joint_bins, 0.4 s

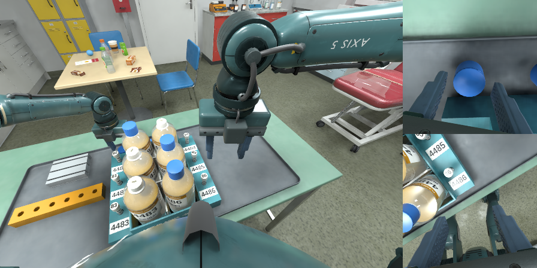R joints 113 27 -93 120 -69 86 -88, 322 -52 265, 0 0 -100, 1 -100 0, 56. L joints 94 46 -119 79 99 -65 35, 524 321 47, 0 0 -100, 9 -100 0, 56. Torso joints 421. Base. Head 0 45. Camera 111 0 531, 71 0 -71, 0 -100 0

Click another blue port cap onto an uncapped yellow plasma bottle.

128 128 128 128 128 128 128 130 121 126 128 124 126 133 127 129 128 128 128 128 128 128
